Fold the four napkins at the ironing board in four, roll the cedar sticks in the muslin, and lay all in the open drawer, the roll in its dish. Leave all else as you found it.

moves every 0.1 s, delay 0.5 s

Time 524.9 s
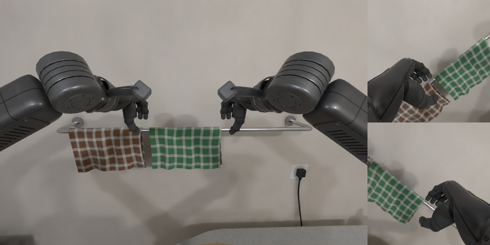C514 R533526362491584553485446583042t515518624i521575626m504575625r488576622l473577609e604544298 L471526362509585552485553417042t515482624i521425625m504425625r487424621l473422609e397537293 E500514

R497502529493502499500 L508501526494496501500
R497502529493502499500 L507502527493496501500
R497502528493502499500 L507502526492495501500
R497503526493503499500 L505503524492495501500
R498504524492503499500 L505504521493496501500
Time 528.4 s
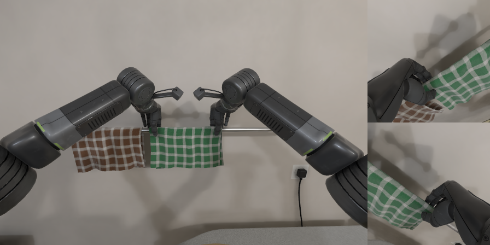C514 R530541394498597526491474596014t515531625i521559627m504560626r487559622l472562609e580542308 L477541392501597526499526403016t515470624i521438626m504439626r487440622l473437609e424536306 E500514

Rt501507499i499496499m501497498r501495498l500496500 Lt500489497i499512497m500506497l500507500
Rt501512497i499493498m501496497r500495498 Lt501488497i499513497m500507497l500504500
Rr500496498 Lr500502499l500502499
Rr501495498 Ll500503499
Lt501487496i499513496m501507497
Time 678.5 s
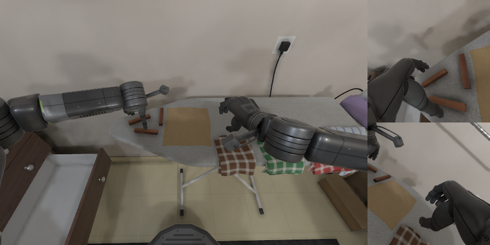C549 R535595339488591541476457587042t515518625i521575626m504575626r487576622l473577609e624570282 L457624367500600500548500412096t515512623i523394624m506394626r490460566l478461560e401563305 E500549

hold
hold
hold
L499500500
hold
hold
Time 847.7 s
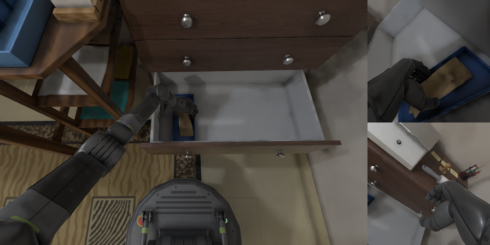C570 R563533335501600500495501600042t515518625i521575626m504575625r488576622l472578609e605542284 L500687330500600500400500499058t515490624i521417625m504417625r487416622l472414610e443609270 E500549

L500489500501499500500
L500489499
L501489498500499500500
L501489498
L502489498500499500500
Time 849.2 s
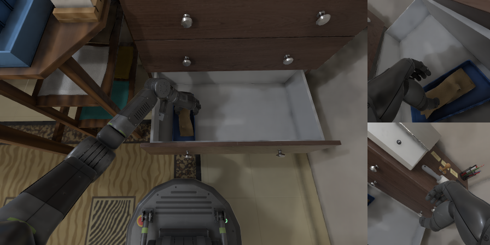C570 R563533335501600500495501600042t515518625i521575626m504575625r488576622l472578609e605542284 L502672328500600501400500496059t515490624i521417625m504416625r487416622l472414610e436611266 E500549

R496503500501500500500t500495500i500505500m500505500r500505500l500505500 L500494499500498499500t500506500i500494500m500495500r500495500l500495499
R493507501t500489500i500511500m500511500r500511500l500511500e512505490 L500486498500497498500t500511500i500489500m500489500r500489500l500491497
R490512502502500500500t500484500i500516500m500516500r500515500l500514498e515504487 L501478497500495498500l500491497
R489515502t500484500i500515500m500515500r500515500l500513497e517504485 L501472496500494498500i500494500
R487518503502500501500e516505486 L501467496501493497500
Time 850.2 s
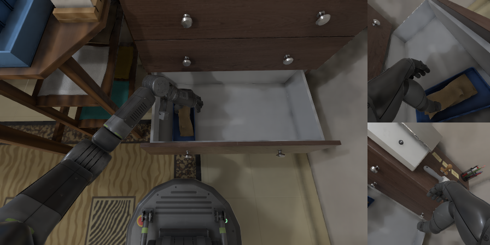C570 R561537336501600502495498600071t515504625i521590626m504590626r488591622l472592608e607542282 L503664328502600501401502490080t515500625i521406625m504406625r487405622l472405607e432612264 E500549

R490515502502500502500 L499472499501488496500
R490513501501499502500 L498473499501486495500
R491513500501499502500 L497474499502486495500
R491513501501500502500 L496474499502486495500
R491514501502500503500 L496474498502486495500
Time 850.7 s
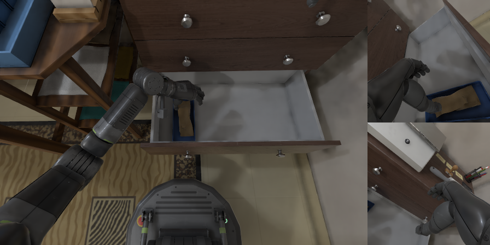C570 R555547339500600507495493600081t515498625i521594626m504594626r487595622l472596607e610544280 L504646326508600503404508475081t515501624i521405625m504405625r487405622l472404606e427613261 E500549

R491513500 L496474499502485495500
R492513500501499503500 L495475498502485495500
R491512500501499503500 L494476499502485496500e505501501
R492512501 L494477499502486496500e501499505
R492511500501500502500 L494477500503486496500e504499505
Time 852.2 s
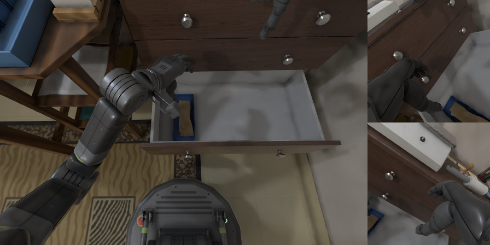C570 R543565341487598513495486599081t515498625i521594626m504594626r488595622l472596607e610558279 L498607326522594525451533419081t515501624i521405625m504405625r487405622l472404606e424617252 E500549

R496505500501500502500 L489488500502487496500e508497511
R497505500501500502500 L489492500502488496500e508497511
R498502499501500502500 L492493500502491497500e507495512
R498502499 L493497500501493498500e505495511
L496498500e507496510
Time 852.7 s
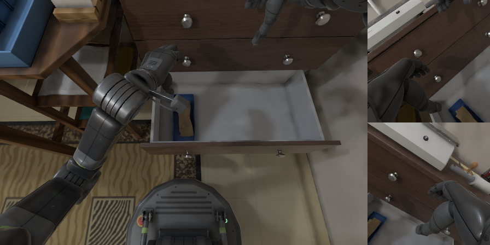C570 R541569341483597515494484598081t515498625i521594626m504594626r487595622l472596607e611561277 L493598326522591534477539411081t515501624i521405625m504405625r487405622l472404606e425617253 E500549

Le509498508
hold
R499500499
L498501499
R499498499 L498500499
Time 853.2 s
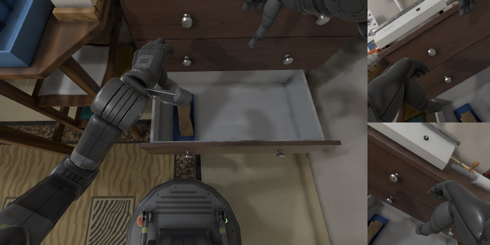C570 R540570341480597517495482598081t515498625i521594626m504594626r487595622l472596607e611562276 L489593327520589541496543410081t515501624i521405625m504405625r487405622l472404606e424615255 E500549

R499494499e506500490 L498495499e514496502
R499488499501500500500e504496488 L499489499501500500500e518491498
R498483498e503490485 L500484499e518484494
R498481498e503485484 L499482499e516478492
R498477498e502481483 L498477499e515474492
R499473499501500500500e502478484 L499474499e516471494
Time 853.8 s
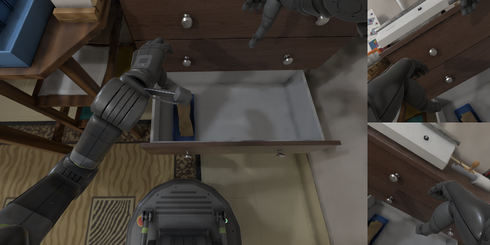C570 R540570341480597517495482598081t515498625i521594626m504594626r487595622l472596607e611562276 L489593327520589541497543410081t515501624i521405625m504405625r487405622l472404606e424615256 E500549

R498472499e501477485 L499473500e516471496
R498474499e502477485 L499475499e514471496
R499477499e503478484 L498477499501500500500e512472495
R499479500e503478484 L498479499e511472495
R499479500e503478485 L498479500e512472496
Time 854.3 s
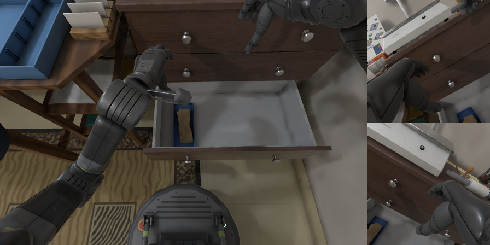C566 R540572348480596518495481598081t515498625i521594626m504594626r487595622l472596607e609567280 L488595333520588542497544410081t515501624i521405625m504405625r487405622l472404606e427618258 E500549

R498480499e503479485 L499480499e512472497
R498479499e503479486 L499480499e512473498
R498480499e504479486 L499480499e512473498
R499478499e504478487 L499479500e512473499
R499481499e504480487 L498481500e512474499
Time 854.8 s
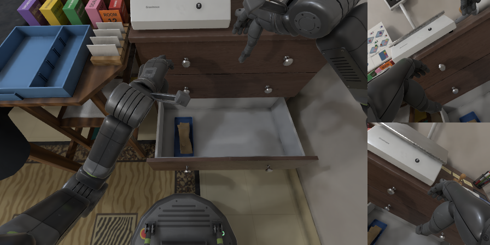C561 R540575357480596518495480598081t515498625i521594626m504594626r488595622l472596607e605571286 L488598343520588543497544410081t515501624i521405625m504405625r487405622l472404606e429620263 E500549

R499480500500500500500e504480487 L498481500e512474499
R498482500e504480487 L499482499e512474499
R498479500e503479488 L499480499e513473500
R499479499e503479488 L499479499499499499500e514474500
R499480499e504480488 L498480499e513474500
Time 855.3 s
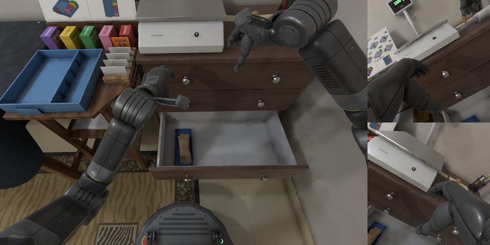C557 R539578366480596518495481598081t515498625i521594626m504594626r487595622l472596607e603574291 L488601351520588543497544410081t515501624i521405625m504405625r487405622l472404606e430621267 E500549

R498480499e504480489 L498481500500500500500e513474500
R498481499e504480489 L498481500e512475500
R498479500499500500500e504480490 L498480499500500500500e514475501
R499480500e504480490 L499480499e514475501
R498480500e504481490 L499481499e514475501
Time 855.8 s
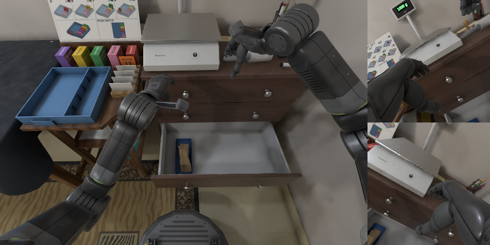C554 R539581373480596518495481598081t515498625i521594626m504594626r487595622l472596607e600576295 L488603358520588542497544410081t515501624i521405625m504405625r487405622l472404606e431622271 E500549

R499481499e504482490 L499481500e514476501
R499480499e504482490 L498481500e515476501
R499481499e504483490 L498481499e515476501
R498482500e504483491 L498482499e515476500
R498485500e504485490 L499485499499500500500e515477498
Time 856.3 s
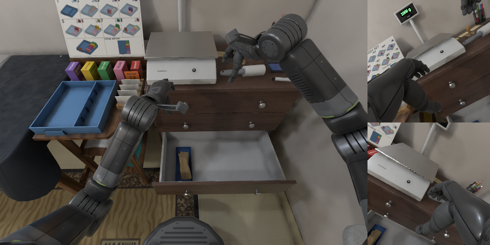C551 R539583378479596517495482598081t515498625i521594626m504594626r488595622l472596607e597578299 L487605364520588542497543410081t515501624i521405625m504405625r487405622l472404606e433623273 E500549

R498490499e505491491 L499491499e516483499
Re505497492 L499496499e516491500
Le514498502
hold
hold
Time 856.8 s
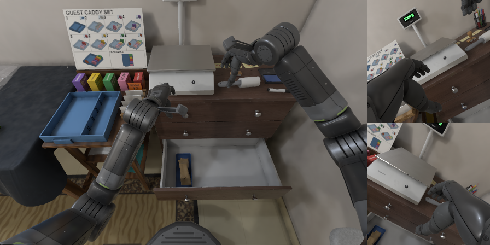C550 R539584382480596517495482598081t515498625i521594626m504594626r487595622l472596607e595580301 L487607367520588542497543410081t515501624i521405625m504405625r487405622l472404606e434623275 E500549

hold
hold
hold
B498502493
B495505481
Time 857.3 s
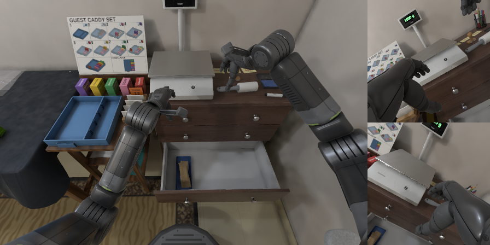C549 R539587383479596517495482598081t515498625i521594626m504594626r487595622l472596607e594583301 L487609368520589541497542409081t515501624i521405625m504405625r487405622l472404606e436624274 E500549

L498500499 B491509465
B487513450
B484517439
B482518432
R503499496 B481518428
L503502501500500500500 B480519424
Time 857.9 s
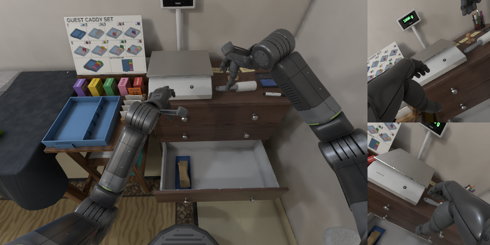C549 R539587382480596517495482598081t515498625i521594626m504594626r488595622l472596607e594583300 L487609368520589541497542409081t515501624i521405625m504405625r487405622l472404606e437624272 E500549

B481519425
B483518430
B485516436
B487513446
B490508460
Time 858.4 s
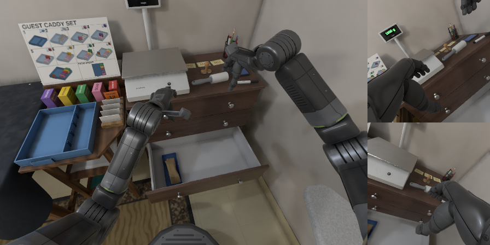C549 R542586381480596517495481598081t515498625i521594626m504594626r488595622l472596607e600584298 L490609367520589541497543410081t515501624i521405625m504405625r487405622l472404606e441625273 E500549

B494504475
B498501489
B497497493
B493492487
B488487476
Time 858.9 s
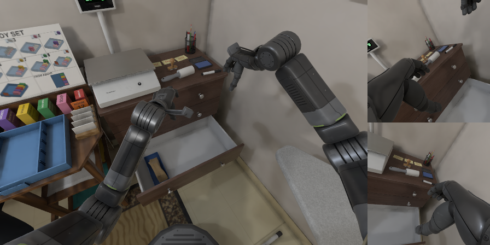C549 R544587384480596517495482598081t515498625i521594626m504594626r488595622l472596607e602584300 L492610369520589541497543410081t515501624i521405625m504405625r487405622l472404606e445624275 E500549

B483483466
B478479457
L501500498 B472475448
B469472441
B465469434
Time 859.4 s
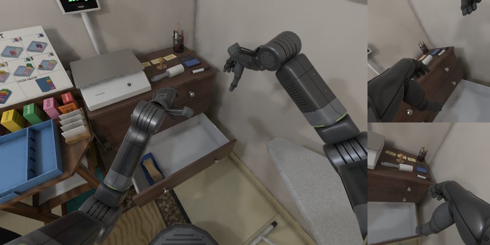C549 R544588383480597516495482598081t515498625i521594626m504594626r488595622l472596607e602584298 L493610369520589541497542409081t515501624i521405625m504405625r487405622l472404606e445624274 E500549

B461466427
B458464423
B457463420
B455462417
B454460414
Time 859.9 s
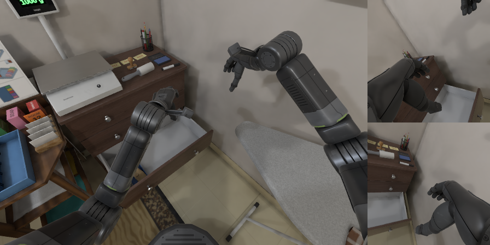C549 R544587383480596517495482598081t515498625i521594626m504594626r488595622l472596607e602584299 L492610368520589541497543410081t515501624i521405625m504405625r487405622l472404606e444625274 E500549

B454460414
B454460414
B456462417
B457462418
B460464424
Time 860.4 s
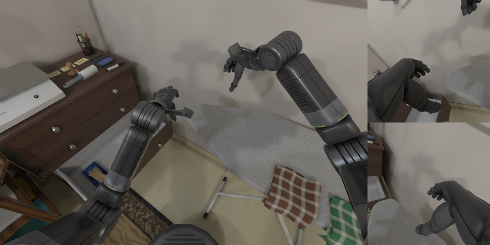C549 R544587383479596517495482598081t515498625i521594626m504594626r488595622l472596607e601584299 L492610368520589541497543410081t515501624i521405625m504405625r487405622l472404606e444625274 E500549

B462466430
B465469435
B470473442
B474476449
B478480458
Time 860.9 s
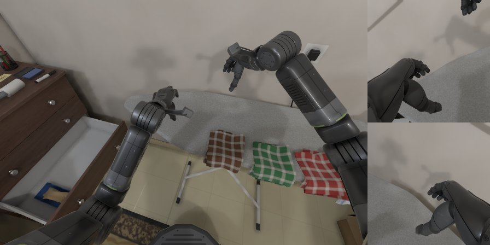C549 R543587383479596517495482598081t515498625i521594626m504594626r488595622l472596607e600584299 L492610369520589541497543410081t515501624i521405625m504405625r487405622l472404606e443625275 E500549

B483484468
B488489477
B494494488
hold
hold
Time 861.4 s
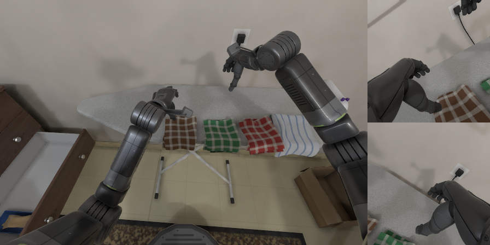C549 R543587384479596517495482598081t515498625i521594626m504594626r488595622l472596607e600584300 L492610369520589541497543410081t515501624i521405625m504405625r487405622l472404606e443625275 E500549

hold
hold
hold
hold
hold
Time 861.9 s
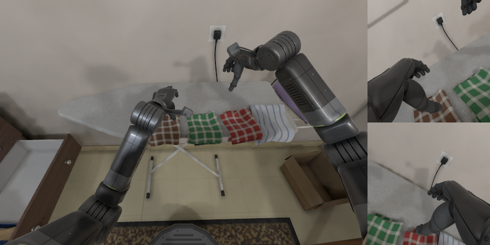C549 R543587384479596517495481598081t515498625i521594626m504594626r488595622l472596607e600584300 L492609369520589541497543410081t515501624i521405625m504405625r487405622l472404606e443625275 E500549

hold
hold
hold
hold
Le489496507
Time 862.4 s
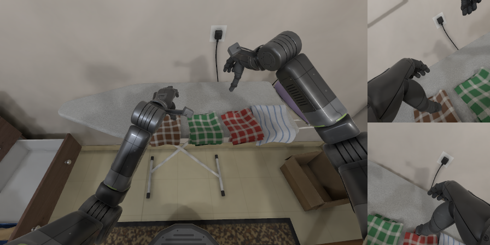C549 R544587383479596517495482598081t515498625i521594626m504594626r488595622l472596607e601584299 L492610369520589541497543410081t515501624i521405625m504405625r487405622l472404606e444625275 E500549

Le477491513
Le470488517
Le471486517
R498502497501500500500 L498501497501500500500e476488512
R497503492503500499500 L497501495502500501500
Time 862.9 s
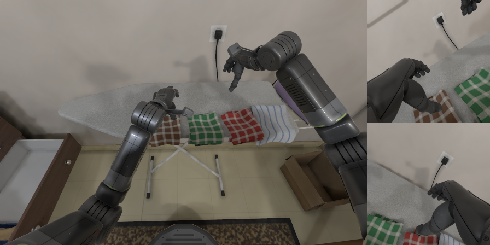C549 R544587383479596517495482598081t515498625i521594626m504594626r488595622l472596607e601584299 L492610369520589541497543410081t515501624i521405625m504405625r487405622l472404606e444625275 E500549

R495506486507499498500 L495501491504501501500
R493508481510498498500 L494502488506501502500e485502491
R491511478511498498500 L492502485508502502500e480502489
R490513476513498497500 L491502484509502503500e481503485
R488515474514498497500 L490503483509502503500e484505481
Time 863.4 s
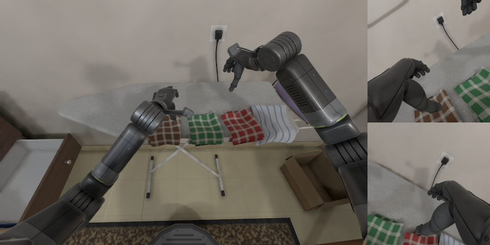C549 R543587383479596518495481598081t515498625i521594626m504594626r488595622l472596607e601584299 L492610368520588542497544410081t515501624i521405625m504405625r487405622l472404606e431620280 E500549

R489515474514498497500 L491503483510501503500e486505479
R489517474514498497500 L492504482510501503500
R490518474514497497500 L492504483510501503500
R490519474514497497500 L492504483509502503500
R490519476514498497500 L492505483509501503500
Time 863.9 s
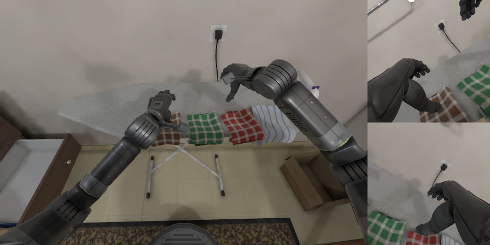C549 R540592374483592535491463592081t515498625i521594626m504594626r488595622l472596607e606591291 L488610363517584552493554416081t515501624i521405625m504405625r487405622l472404606e423621275 E500549

R489520475515498498500 L492506483510501501500
R490520475515499501500 L493507483511501499500
R491520475514500502500 L492509482512500498500
R491521474514500503500e491523459 L492511480512500498500
R491522474515500503500e488522455 L493514480512500498500e505506454
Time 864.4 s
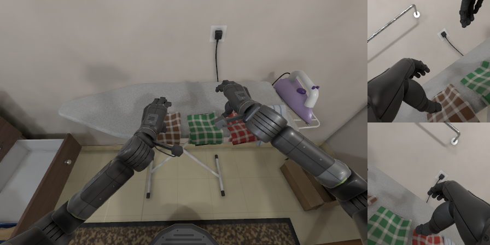C549 R535600362485581556485442580081t515498625i521594626m504594626r488595622l472596607e610601278 L484611355514574565488567427081t515501624i521405625m504405625r487405622l472404606e416624263 E500549

R491524474515500503500 L493516481513500497500e513506451
R491524477514500503500 L494518482513499497500e522506450
R493523481513500503500 L494520485511499498500e521503458
R494526484513501503500e480512465 L496523488510500498500e506499476
R494529488514501502500 L497525491511500498500e485494499
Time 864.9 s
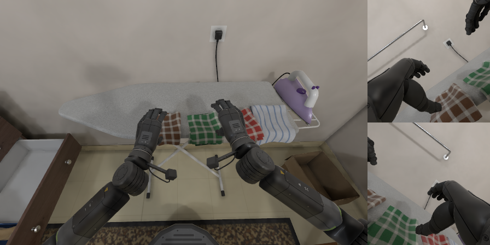C549 R530609350483564575486423563081t515498625i521594626m504594626r488595622l472596607e607614258 L481614346516560579488580441081t515501624i521405625m504405625r487405622l472404606e414627245 E500549

R493531491514500502500 L498526493512500498500
R493534494512499502500 L498528495511500498500
R495536497511499503500 L500531497510500498500
R496537499509500503500 L502533498508500498500
R497535499507500502500 L503533499507501498500
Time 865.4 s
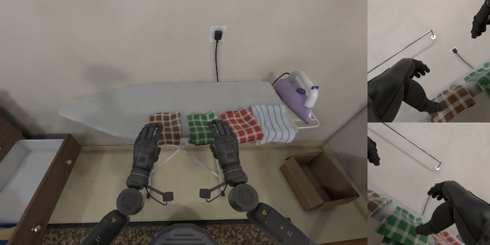C549 R526620340480544588491410543081t515498625i521594626m504594625r488595622l472596607e597623236 L478623339517542589492591458081t515501624i521405625m504405625r487405622l472404606e421629224 E500549

R498529499505500501500 L502529500505501499500
R499521500504500500500 L501521501504500499500
R499511501 L501511501
R500505501500500500500
hold
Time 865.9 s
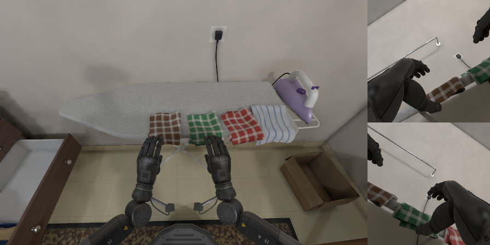C549 R524636337479525594495403525081t515498625i521594626m504594625r488595622l472596607e594625239 L478637336518525595495597475081t515501624i521405625m504405625r487405622l472404606e414627232 E500549

hold
hold
hold
R500502502 L500502502
R501503503 L500503503
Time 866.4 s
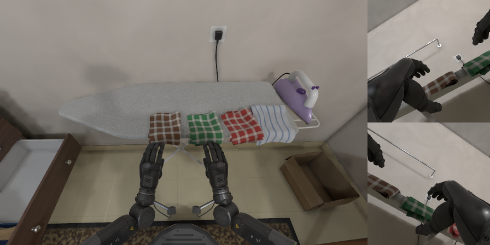C549 R523643337478520595495402520081t515498625i521594626m504594625r488595622l472596607e591627242 L479643336519520596496598480081t515501624i521405625m504405625r487405622l472404606e416628237 E500549

R501503503 L500503503
hold
R500502502 L500502501
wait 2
R500501502 L501501503
R500501505 L502500505
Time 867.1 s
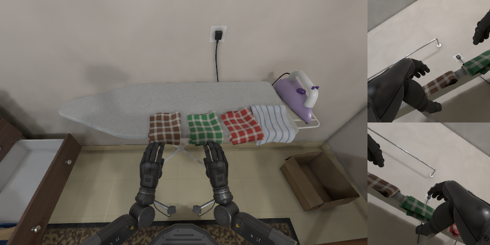C549 R524643337478521595495402520081t515498625i521594626m504594625r488595622l472596607e591627242 L479643337519520596496598480081t515501624i521405625m504405625r487405622l472404606e416628237 E500549

R501502508 L503498508
R501502510 L504498511
R501502512 L504497513
R500501513e497502504 L504498513
R500501514 L504497514
